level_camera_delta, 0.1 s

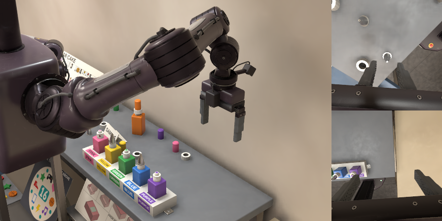R 142 612 1083, 0 100 0, 63 0 -78, 110. L -391 856 1549, 0 100 0, -29 0 -96, 40. Base. Camera 920, 0 46 89, 100 0 0

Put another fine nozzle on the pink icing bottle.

R500500500500500500500 L500505500500500500500 B500500500
